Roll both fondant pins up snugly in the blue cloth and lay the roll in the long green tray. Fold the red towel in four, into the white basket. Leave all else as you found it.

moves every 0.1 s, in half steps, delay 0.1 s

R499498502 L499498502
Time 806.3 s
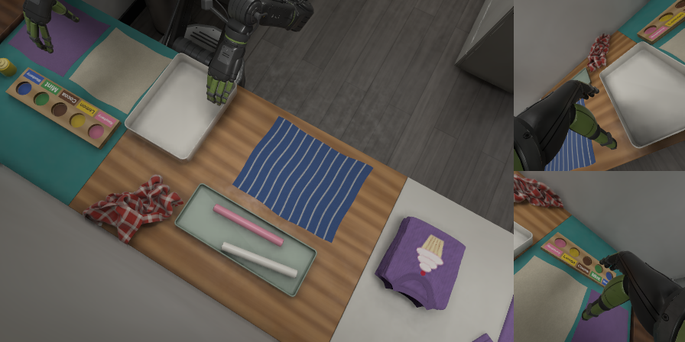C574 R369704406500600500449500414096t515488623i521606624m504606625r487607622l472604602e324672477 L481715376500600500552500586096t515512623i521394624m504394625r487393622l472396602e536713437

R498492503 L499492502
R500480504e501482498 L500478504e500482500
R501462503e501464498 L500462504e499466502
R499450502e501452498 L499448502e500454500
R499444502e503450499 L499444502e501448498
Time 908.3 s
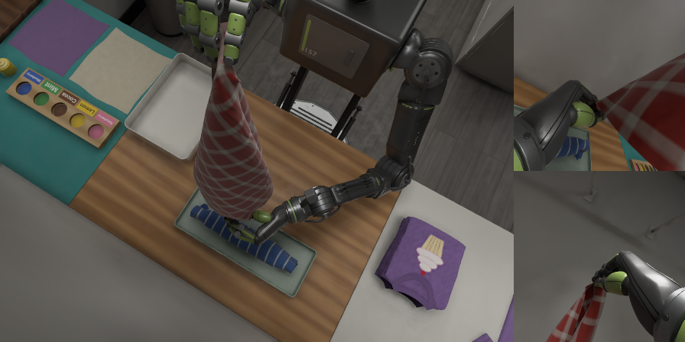C574 R496568294475549417474414457000t514549624i522554627m504551627r488547622l472549610e469607392 L490703276405507530530500595000t514457625i521450626m505451626r487454622l472451609e606732314

hold
Lt507456473
hold
hold
hold
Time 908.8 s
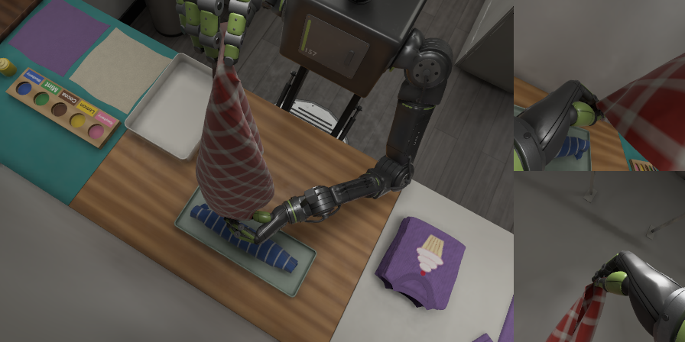C574 R496568294475549417474414457000t514549624i522554627m504551627r488547622l472549610e469607392 L490703276405507530530500595000t514456625i521449626m505451626r487454622l472451609e606732314

hold
hold
hold
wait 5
R491508504 L511494497498502496500
R477520507503498499500 L525488489493502491500
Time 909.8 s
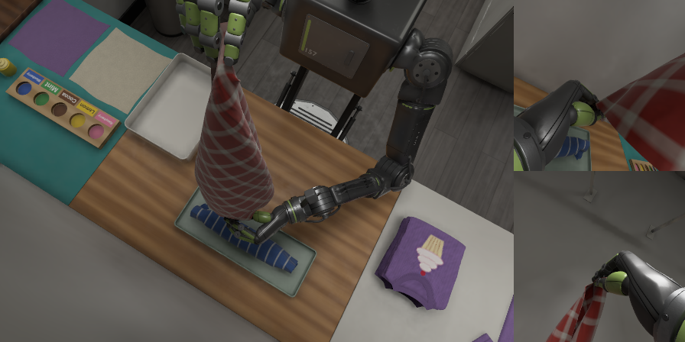C574 R496568294475549417474414457000t514549624i522554627m504551627r488547622l472549610e469607392 L490703276405507530530500595000t514456625i521449626m505451626r487454622l472451609e606732314

R455536508508498495500 L545480478489504484500
R439550513510498492500 L561474471483508478500
R426562514510498492500 L574470465479510473500
R418568517512496491500 L581468462478512471500
R415572517512496491500e444548539 L583466461479512469500
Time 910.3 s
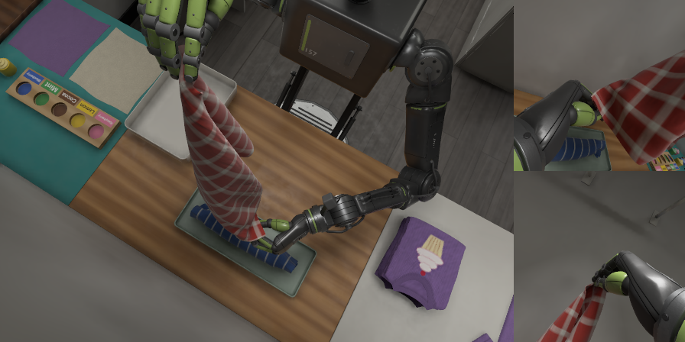C574 R484580296479555419471418451000t514549624i522554627m504551627r488547622l472549610e458615397 L503699270409526532535506593000t514456625i521449626m505451626r487454622l472451609e621719303

R415572517512498491500 L583466461477512468500
R417572514512498491500 L579466461476510470500i496528485
R418574509513498489500 L573466459478508471500
R425578502513498489500 L558464457479506473500
R430582496514498488500 L541462454479504476500
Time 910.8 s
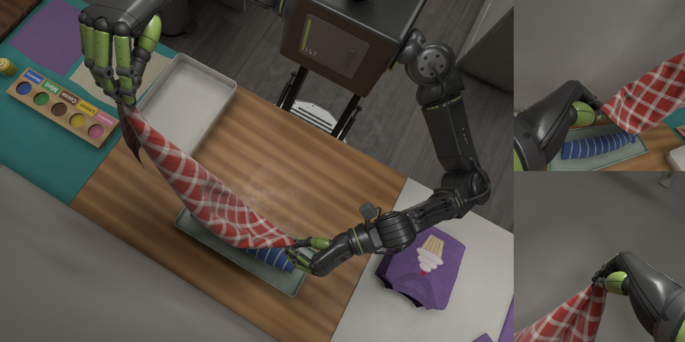C574 R461601299486566426465427441000t514550624i522555627m504551627r488547622l472549610e444628406 L525692258424557531546513588000t514456625i522449626m505451626r487454622l472451609e637698295

R436588486517498487500 L522458450479500481500
R442590480517498487500 L509456450480496483500
R446594477514498488500 L503456448480494483500
R446594477514498488500e488532497 L503454448479492485500
R446592477514498488500 L502456450479492485500
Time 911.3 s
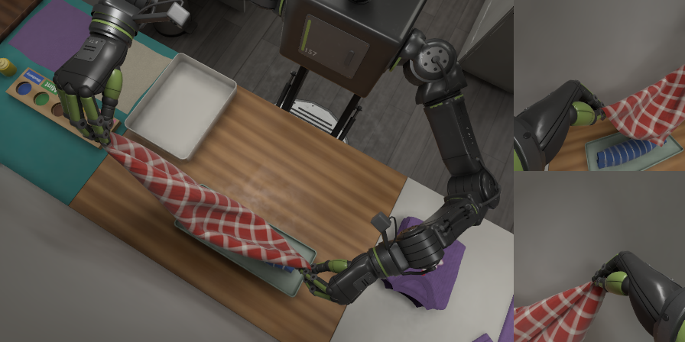C574 R445626295496577436459441431000t514550623i522555627m504552627r488547622l472549610e438640408 L532682244437575518549521585000t514455624i522449626m505451626r487454622l472451609e632689290

R446592477515498486500 L503454448479494485500
R447594476515498486500t507540474 L503454448481494484500
R449592477514498488500 L502456450481494484500
R450586478513498489500 L501460454480494486500
R457576482513498489500 L501464459482494487500
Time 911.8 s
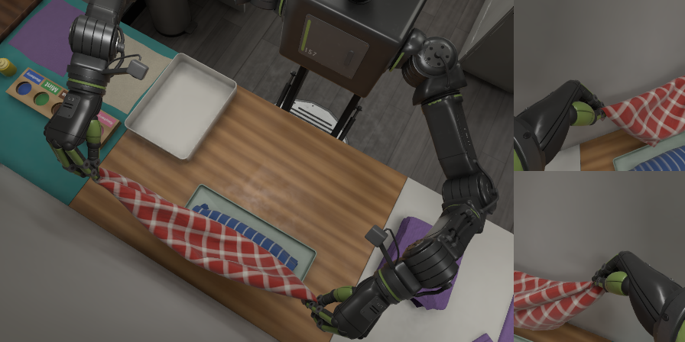C574 R430652288507585448454457422000t514550623i522555627m504552627r488547622l472549610e436649405 L533671228448585500548529583000t514455624i522449626m505451626r487454622l472451609e623679285

R470556487510500492500 L504472470486496492500
R482534492505500496500 L503480483491498495500
R492514498503500499500 L504488493495498497500
hold
hold
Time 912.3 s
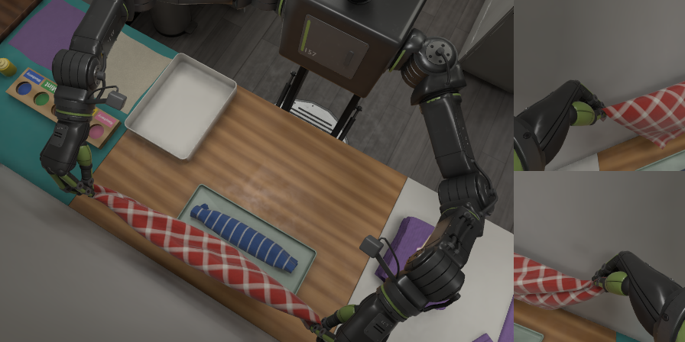C574 R423666285513588455453466419000t514550623i522555627m504552627r488547622l472549610e436654400 L533665220455589490548534581000t514455624i522449626m505451626r487454622l472451609e618673284

hold
hold
hold
R504496500
hold
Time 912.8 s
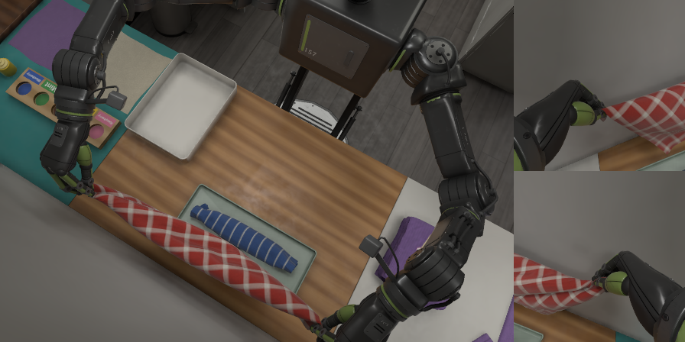C574 R423666285513588455453466419000t514550623i522555627m504552627r488547622l472549610e436653400 L533665220455588489548534581000t514455624i522449626m505451626r487454622l472451609e618674284

L502498501
hold
hold
hold
hold
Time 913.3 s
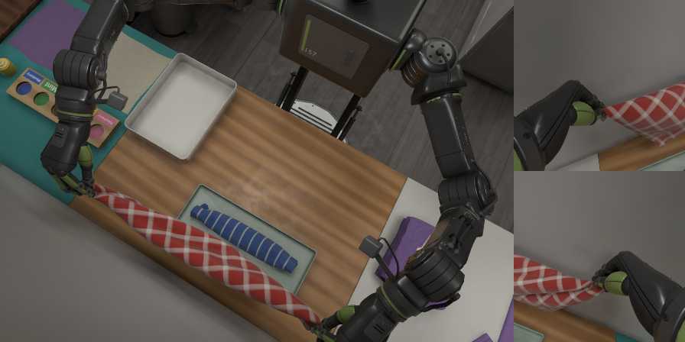C574 R423665285513588455453466419000t514550623i522555627m504552627r488547622l472549610e436653400 L533666220455588489548534581000t514455624i522449626m505451626r487454622l472451609e618674284

hold
hold
B496501500
B486503500
B473506501
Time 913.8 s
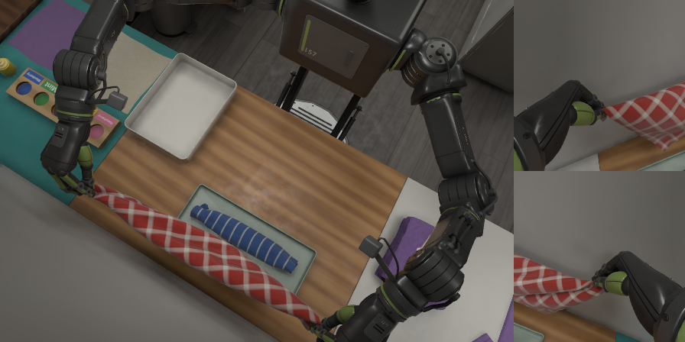C574 R423666285513588455452466419000t514550623i522555627m504552627r488547622l472549610e437653400 L533666220455589490548534581000t514455624i522449626m505451626r487454622l472451609e618674284

R510490511 B460509501
B450511501
R510492506 B443513501
B440514502
B440514502
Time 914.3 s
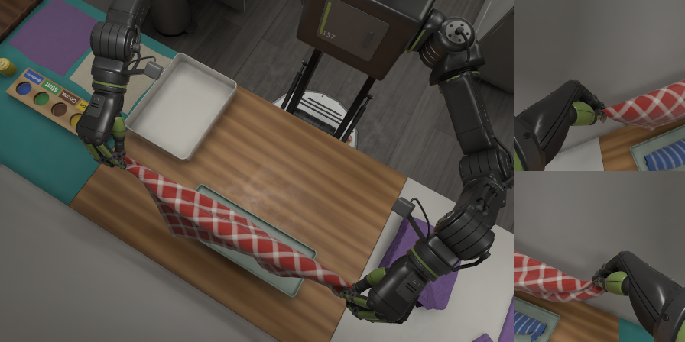C574 R442665304513588455453465419000t514550623i522555627m504552627r488547622l472549610e457653421 L553665240455588489547534581000t514455624i522449626m505451626r487454622l472451609e639674306

L498502496 B444512502
B451511501
B462509501
B473506501
B486503500
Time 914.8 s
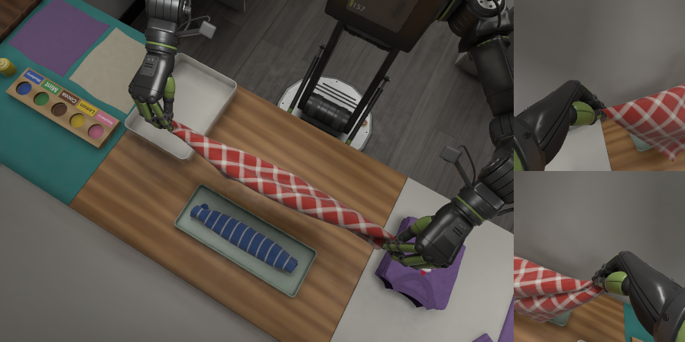C574 R461665322513588455453465419000t514550623i522555627m504552627r488547622l472549610e472653436 L571665258454588489547534581000t514455624i522449626m504451626r487454622l472451609e654674322

hold
hold
hold
hold
hold
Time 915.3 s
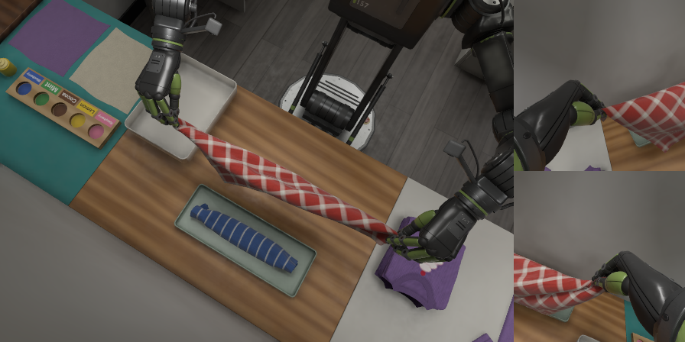C574 R462666323514588455453466418000t514550623i522555627m504552627r488547622l472549610e474653438 L572666259455589489547534582000t514455624i522449626m504451626r487454622l472451609e656674325

hold
hold
hold
hold
hold
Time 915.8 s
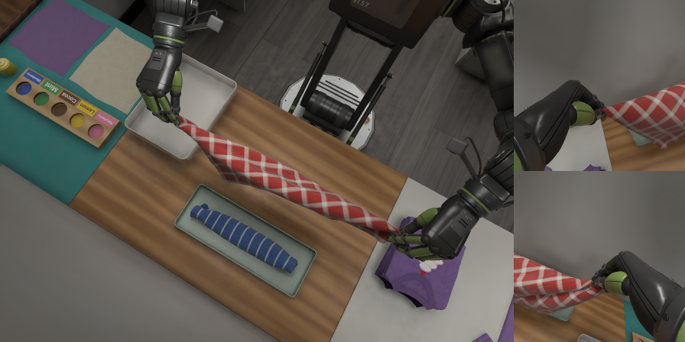C574 R463665324513588455453466419000t514550623i522555627m504552627r488547622l472549610e474653439 L573666260455588489547534582000t514455624i522449626m504451626r487454622l472451609e657674325

R502496504
hold
hold
hold
hold
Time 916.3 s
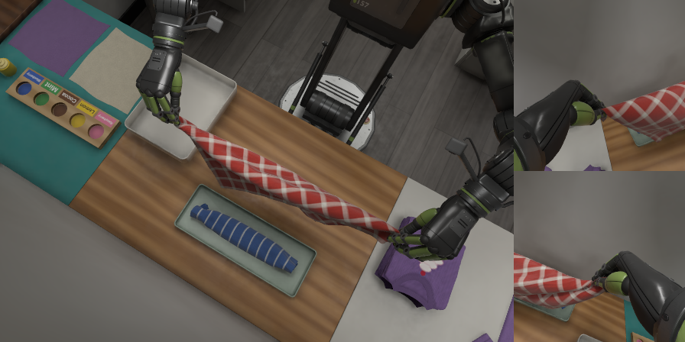C574 R463665324513588455453466419000t514550623i522555627m504552627r488547622l472549610e474653439 L573665260455588489547534581000t514455624i522449626m504451626r487454622l472451609e657674325

hold
hold
R496508500503500499500 L496508500501500498500
R489520496 L489520496502500497500
R479538492507502500500 L477538488506500494500
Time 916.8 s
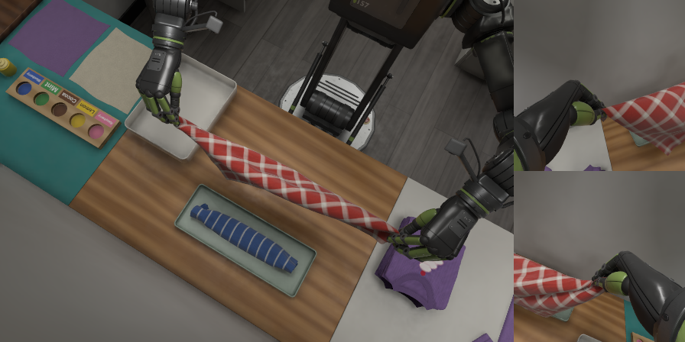C574 R462666324513589456453466418000t514550623i522555627m504552627r488547622l472549610e474653438 L573666260455589489547534582000t514455624i522449626m504451626r487454622l472451609e656674325

R475550492510502499500 L470550487507500492500
R481558500511502497500 L475558499507500492500
R494560518511502497500 L492558514505498491500
R513554540510502499500 L513552538505498491500
R530548555509502501500 L530548555504498493500
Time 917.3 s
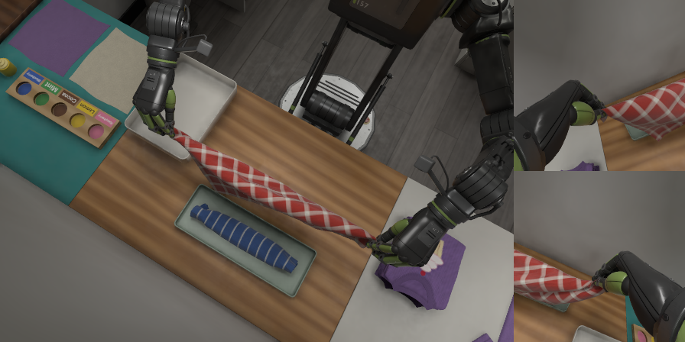C574 R457680323515592463452474416000t514551623i522555627m504552627r488547622l472549610e474658436 L567680259461592494549526583000t514455624i522449626m504451626r487454622l472451609e652677324

R539544563509502501500 L537546564504500493500
R540546566510502499500 L540548566504500493500
R540548566508500498500 L540548566506500494500e559520519
R540550566508500498500 L538548565506500494500e559514521
R539552563510500499500 L537550564504500493500e557510522
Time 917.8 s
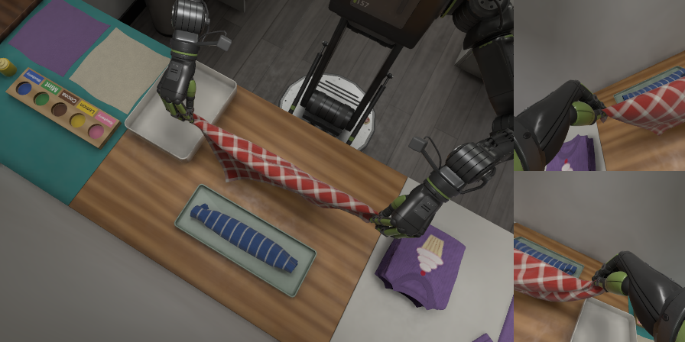C574 R466694340514594470450481415000t515551623i522556627m504552627r488547622l472549610e471661452 L576694275467594497549520585000t514454624i522449626m504451626r487454622l472451609e667685329

R536554561509500501500 L536554561504500493500e550512522
R535560558509500501500 L535560558507500492500
R533562554507500500500 L533562554504500493500
R532566552508500498500 L531564553504500493500
R531566553510500499500 L531566553504500493500
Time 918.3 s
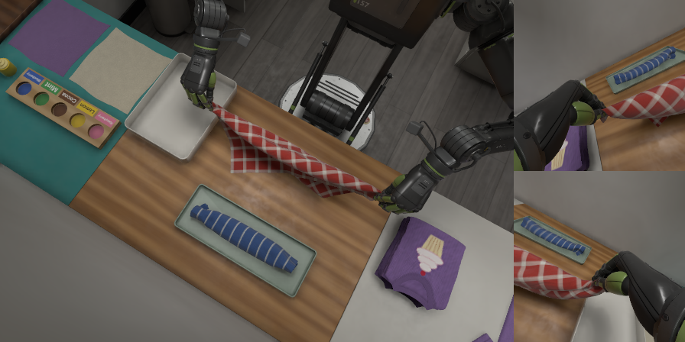C574 R477712357514596477450487414000t515551623i522556627m504552627r488547622l472549610e471667467 L587712293473596501550513586000t514454624i522449626m504451626r487454622l472451609e684689337

R532560549509500501500 L529560550504500493500
R527554544507500500500 L526552543504498493500
R520538533 L520538533
R513524522503500499500 L513524522502500497500
L506512510
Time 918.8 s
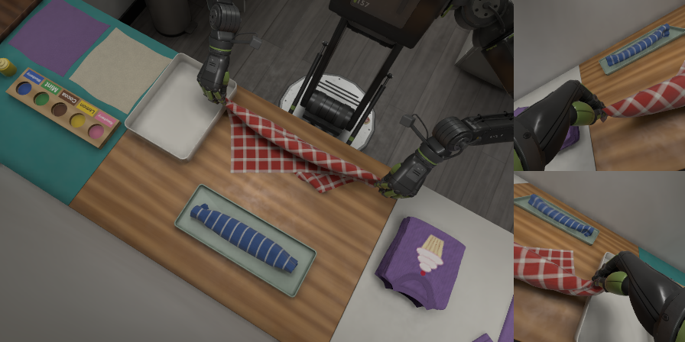C574 R483726369515597483450492414000t515551623i522556627m504552627r488547622l472549610e472670473 L593726304478597504550508586000t514454624i522449626m504451626r487454622l472451609e690691342

R502502504 L502502504
R502498501
Re498490496
hold
hold
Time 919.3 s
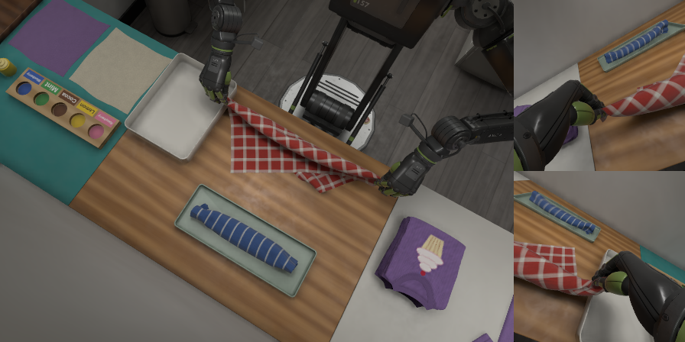C574 R484727369515597484450493414000t515551623i522556627m504552627r488547622l472549610e472670473 L594727305479598505550507586000t514454624i522449626m504451626r487454622l472451609e691691342

hold
hold
hold
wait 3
L495498501t506464478i496523488m501511493r500497500l500497500
L485498502500502500500t503487493i498505497m500496498r500488501l498489501
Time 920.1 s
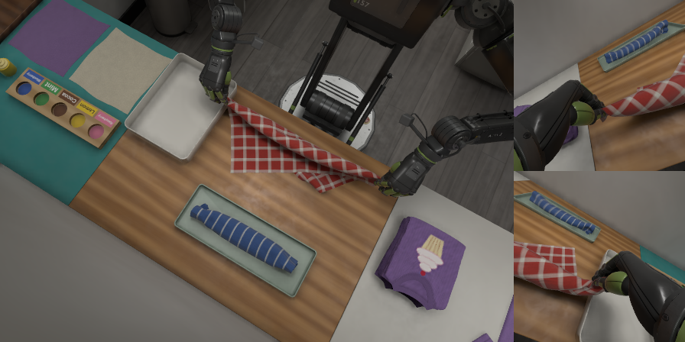C574 R484727369515598484450493414000t515551623i522556627m504552627r488547622l472549610e472669473 L594727305479598505550507586000t514454624i522449626m504451626r487454622l472451609e691690342

L473498503498504499500t501517500i500485500m500482500r499479501l499477501
L463498504498506499500t501528501i500479500m502475500r499473501l500476500
L455498506498508499500t502533501i499479499m502478499r501482499
L449498507498508496500t501520500i499485499m501487499l501491499
L442498508498510496500t500507500i499494499m500496500r501497499l501495499
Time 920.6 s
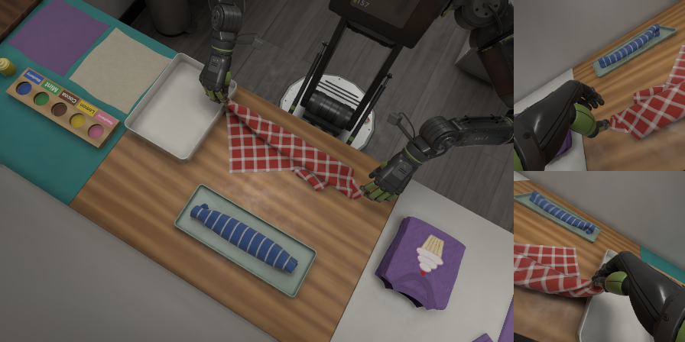C574 R484727369515598484450493414000t515551623i522556627m504552627r488547622l472549610e472669473 L584727306480598505555507583039t515480624i521428626m504426625r487426622l472425610e683694339

L433500511498512496500t500499500
L419502515498518496500
L405502518498524496500r500499500e412508476
L397502521497526494500e402502477
L393502523497528494500
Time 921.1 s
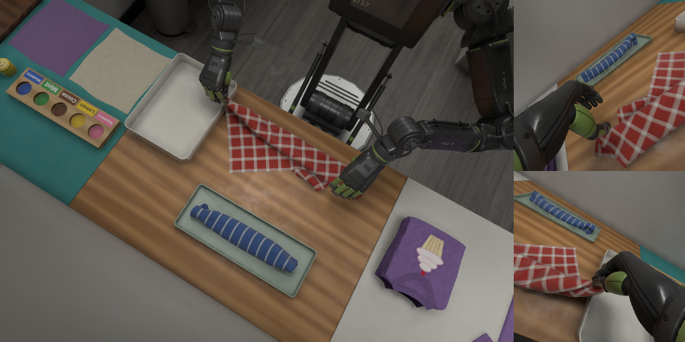C574 R484727369515598483450493414000t515551623i522556627m504552627r488547622l472549610e472669473 L560728309487599506570505571043t515482624i521424625m504424625r488424622l472421609e658698331

L391502526496528495500
L392502525496528495500
L391502526496528495500
L391502526496528495500
L393502523496528495500
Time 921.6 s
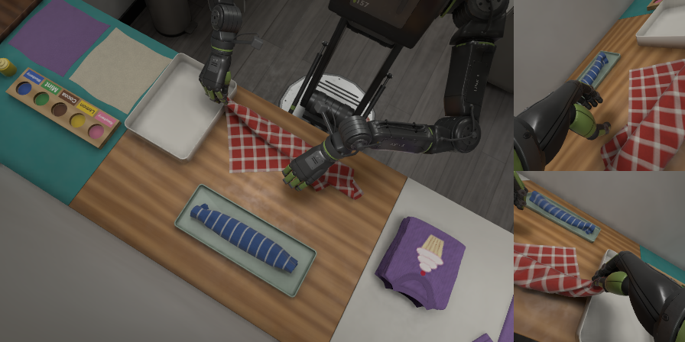C574 R484727369515597483450493414000t515551623i522556627m504552627r488547622l472549610e472669473 L533729315493600505585503552043t515482624i521424625m504424625r488424622l472421609e634698330

L395504524497528494500
L402508524498524496500
L411516524497520498500
L425526521498514499500e420478541
L439534520500508500500e432474536
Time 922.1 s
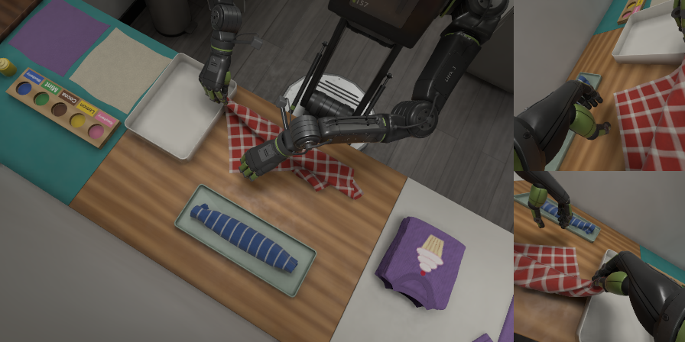C574 R484727370515597483450493414000t515551623i522556627m504552627r488547622l472549610e472669473 L506732321500600504595499532043t515482624i521424625m504424625r488424622l472421609e606692338

L454536515e446480533
L462534513e454488535
L475524511e462492529
L486514508e474494520
L496506502
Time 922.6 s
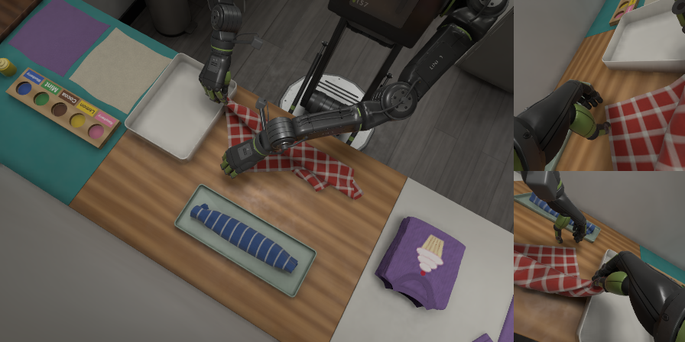C574 R484727369515597483450493414000t515551623i522556627m504552627r488547622l472549610e472669473 L494741324500600504595499530043t515482624i521424625m504424625r488424622l472421609e592688347

L502500501
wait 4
L504496500
hold
hold
L504498500
hold
hold
L503504502
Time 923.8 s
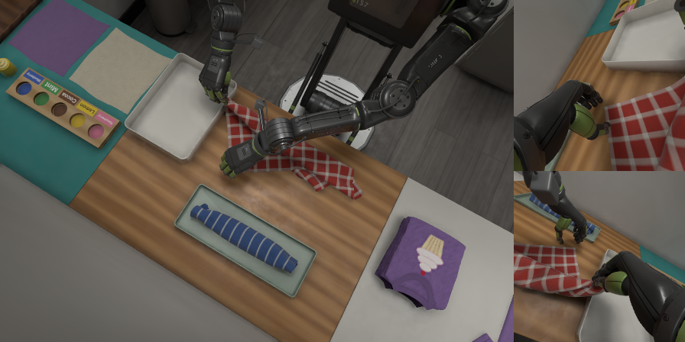C574 R484727369515597483450493414000t515551623i522556627m504552627r488547622l472549610e472669473 L494742324500600504595499530043t515482624i521424625m504424625r488424622l472421609e591687347

L502512501
L500524500e487502513
L498532499499500502500e485504517
L500534500
L502534501
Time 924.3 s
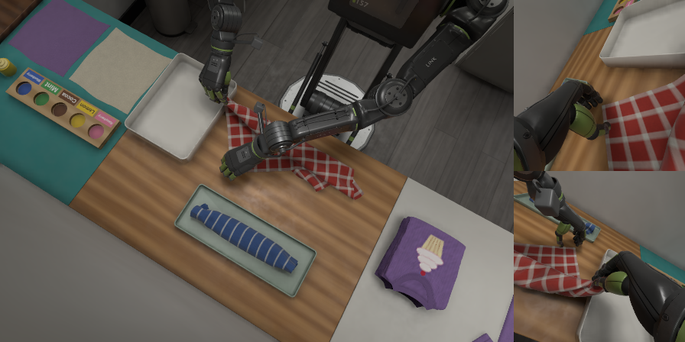C574 R484727370515597483450493414000t515551623i522556627m504552627r488547622l472549610e472669473 L493747324499600503595500530043t515482624i521424625m504424625r488424622l472421609e589688349

L502528501
L502518501
L503508502
hold
hold
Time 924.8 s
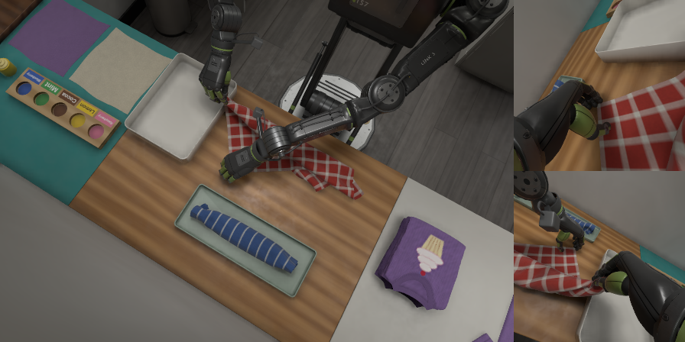C574 R484727370515597483450493414000t515551623i522556627m504552627r488547622l472549610e472669473 L493753323499600503595500530043t515482624i521424625m504425625r488424622l472421609e587691353

Lt500496500i500504500m500504500r500505500l500506500
hold
Li500504500r500505500l500506500
Lt500496500i500504500m500504500r500505500l500506500
Lt500496500m500504501r500505500l500505500
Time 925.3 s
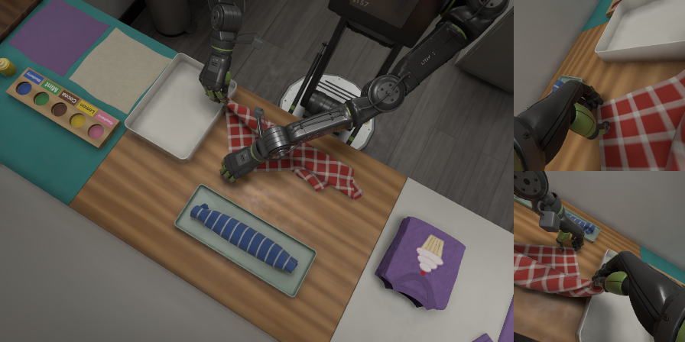C574 R484727370515597483450493414000t515551623i522556627m504552627r488547622l472549610e472669473 L493753324499600503595500530037t515481624i521428625m504429624r488429622l472428609e587691353

Lt500495500i500504500r500506500l500505500
Lt500501500i500504500m500504500r500506500l500505500
Lt500502500m500504500r500506500l500505500
Li500504500m500504500r500506500l500505500
Li500504500m500504500r500506500l501505500
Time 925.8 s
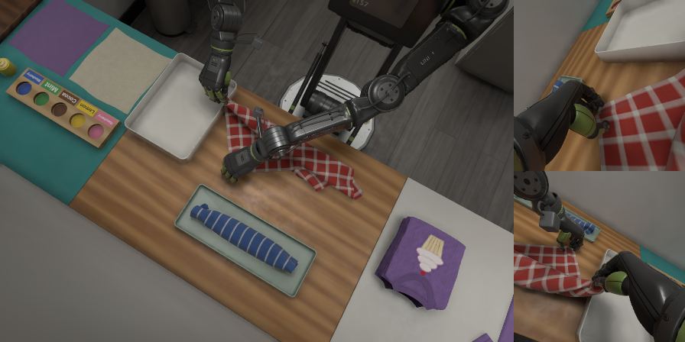C574 R484727370515597483450493414000t515551623i522556627m504552627r488547622l472549610e472669473 L492753324499600503595500530029t515479624i521434625m504435625r488438622l472436609e587691353

Lm500504500r500506500l501505500
Li500504500r500506500l500505500
Li500504501m500503501r500506500l500505500
Li500504500m500503501r500506500l500505500
Li500505500m500504501r500506500l500505500
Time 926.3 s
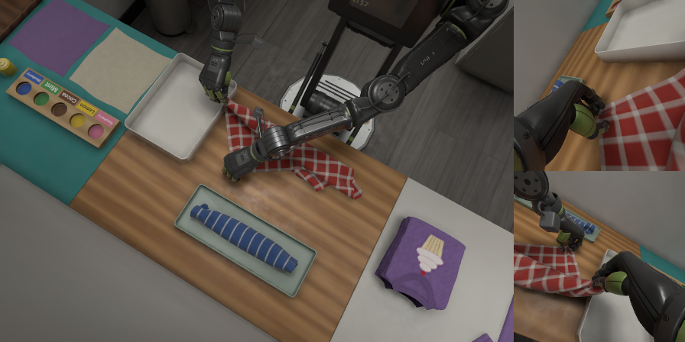C574 R484727370515597483450493414000t515551623i522556627m504552627r488547622l472549610e472669473 L492753324499600503595500530024t515479624i521439626m504440625r488447622l472443609e587691353

Li500506499m500504500r500505499l500505500
Li500505500m500504500l500505500
Li500505500m500504500
Li500504500m500504500r500501500
Li500505500m500504501
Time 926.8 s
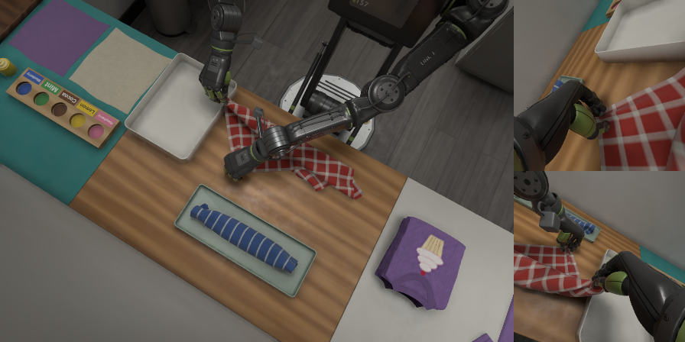C574 R484727370515597483450493414000t515551623i522556627m504552627r488547622l472549610e472669473 L492753324499600503595500530017t515479624i521447625m504448624r488453621l472451609e587691353

Li500505499m500504501
Li500505499m500504501
Lt501487499i500504499m500500499
Lt502470492i499512495m501503497
Lt505455482i498520490m501508495
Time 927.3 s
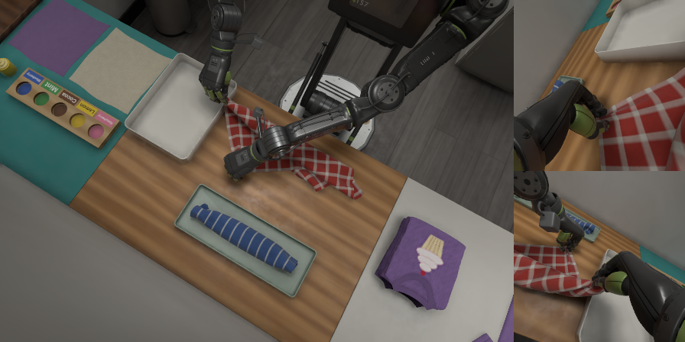C574 R484727370515597483450493414000t515551623i522556627m504552627r488547622l472549610e472669473 L493753324499600503595500530001t516470623i521455624m504453623r488453621l472451609e587691353

Lt505459480i497520488m501511495
L504502500
Lt505461479i497522487m500511495
Lt505461479
hold
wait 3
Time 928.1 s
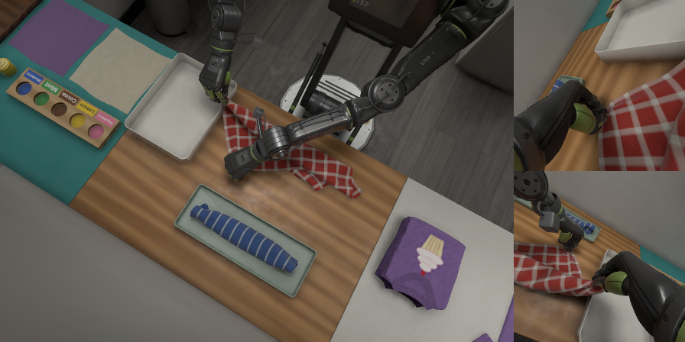C574 R484727370515597483450493414000t515551623i522556627m504552627r488547622l472549610e472669473 L493753324499600503595500530000t515465623i521452625m505455624r488453621l472451609e587691353

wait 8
L506502501
hold
L506500501
hold
hold
L505498503
L505496503
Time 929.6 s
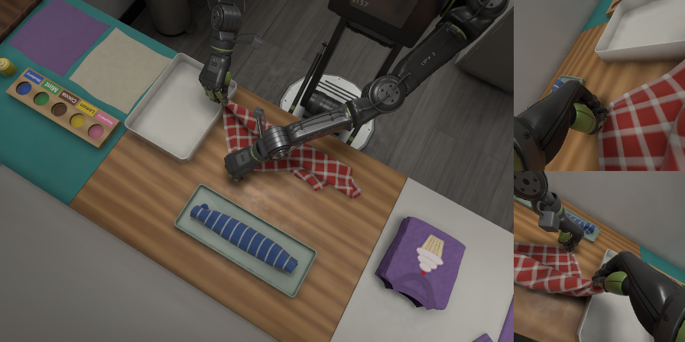C574 R484727370515597483450493414000t515551623i522556627m504552627r488547622l472549610e472669473 L493753324499600503595500530000t515465623i521452625m505455624r488453621l472451609e587691353

L504494500
L504484500
L503472502
L503456502
L504444500
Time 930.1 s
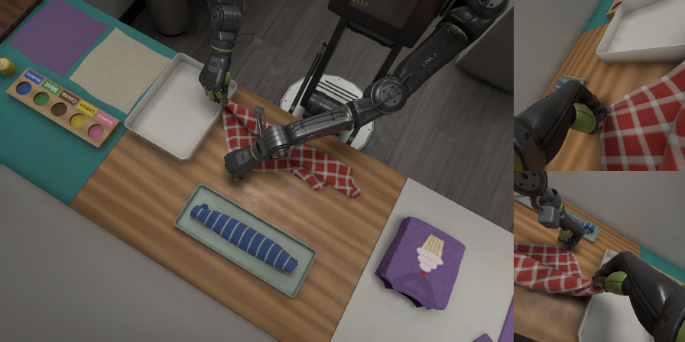C574 R484727369515597483450493414000t515551623i522556627m504552627r488547622l472549610e472669473 L493750324499600503595500530000t516464623i521452625m505455624r488453621l472451609e588690351

L504448500
L503466502
L503482502
hold
L503496502
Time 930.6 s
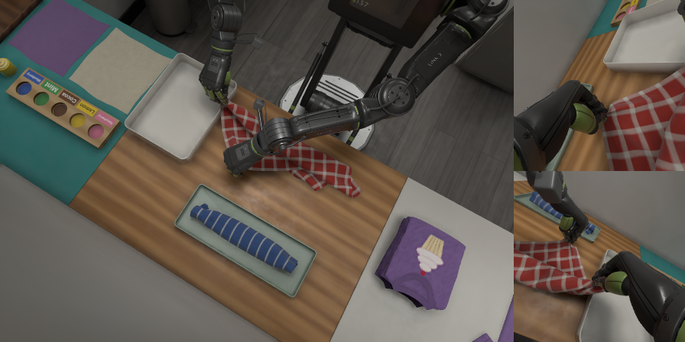C574 R484727369515597483450493414000t515551623i522556627m504552627r488547622l472549610e472669473 L493740324499600503595500530000t516464623i521452625m505455624r488453621l472451609e590686348

hold
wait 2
R504492498 L505492499499498502500
R503486495499500502500 L509484496
R503478490 L514474492500496504500e518482478
R504470489498500503500 L518468490501494505500e524474472
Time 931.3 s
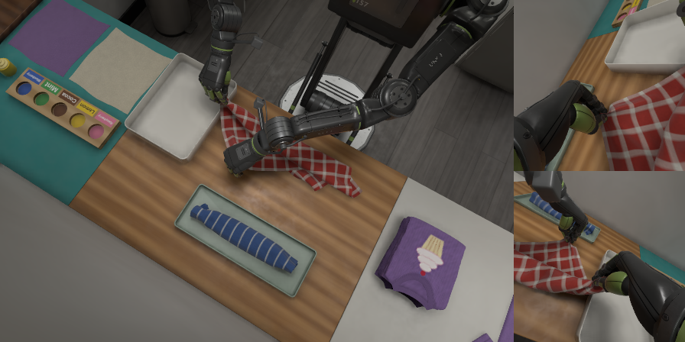C574 R484725369514598483450492414000t515551623i522556627m504552627r488547622l472549610e472669472 L494738323498600503595501531000t515464623i521452625m505455624r488453621l472451609e593684345

R505462484 L522460487501492505500
R506458482498502503500 L524452486500490507500
R503450479495502504500 L527444481499488509500
R505444475495500504500 L532436477499488509500
R506436471495500504500 L536428475499486509500
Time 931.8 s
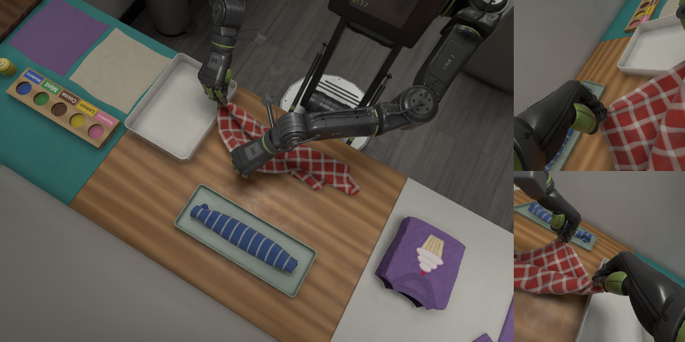C574 R484715363511597480449488415000t515551623i522556627m504552627r488547622l472549610e471666468 L499726319491600502592507540000t515464623i521452625m505455624r488453621l472451609e603678336

R508430467494500506500 L537420473500484512500
R506424462493500508500 L543416467499482513500
R506420455491500507500 L546412462497482512500
R506414447490500506500 L552404456496480514500
R506414443489500507500 L554400453495480516500
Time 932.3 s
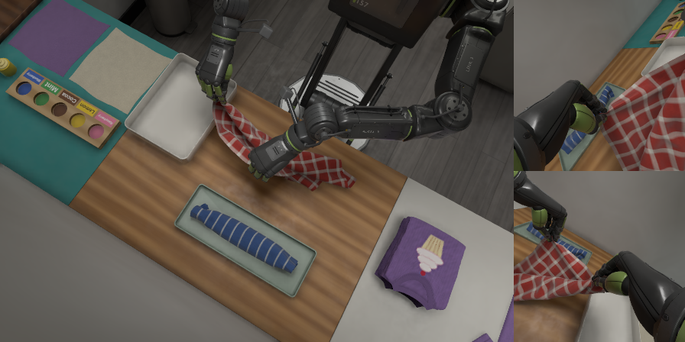C574 R485697354507596475450481415000t515551623i522556627m504552627r488547622l472549610e471662461 L508707311481598499584516552000t515464623i521452625m505455624r488453621l472451609e614672330

R503414439488500509500 L557400448493478517500
R504416435487500511500e509464445 L557404448493478517500
R503420432485502510500i496471486 L557406443491480515500t506462479e550464490
R503424432485502510500 L557410443491480515500
R500424433484500511500 L554412444489482514500
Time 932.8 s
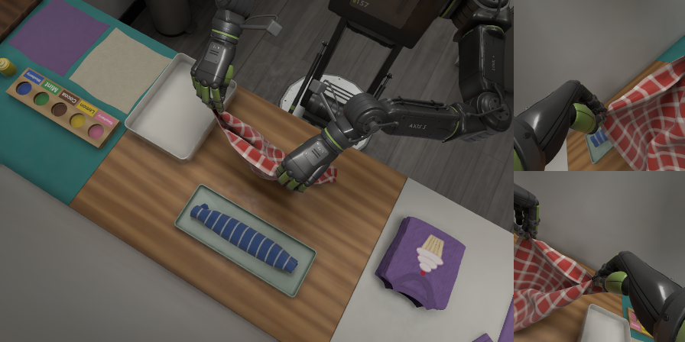C574 R485675336500593464452468418000t515551623i522555627m504552627r488547622l472549610e473653446 L522681296468594488569532565000t515464623i521452625m505455624r488453621l472451609e629663325

R501424436484500511500 L550414446487484513500
R501426440482500510500 L547412449485484514500
R499428443482500510500 L546416450485484514500
R498432448482500510500 L540422456486486512500e520478502
R498436452482502510500 L536428459486488512500e517478503
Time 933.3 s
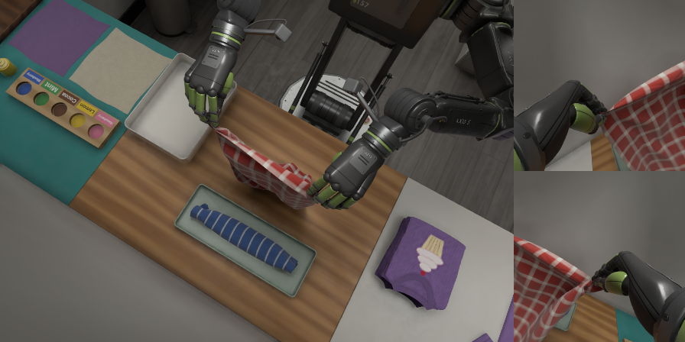C574 R484654317491586449456451425000t515550623i523555627m504552627r488547622l472549610e479646430 L535656279458586470551550570000t515464623i521452625m505455624r488453621l472451609e639655325

R498444460485502510500 L530436464487490511500e512482503
R497444466485500510500 L528438468488492509500
R497448473486500508500 L524444475488494509500
R498454480487500506500 L520450482489494507500
R497460489490502506500 L516456489490496506500
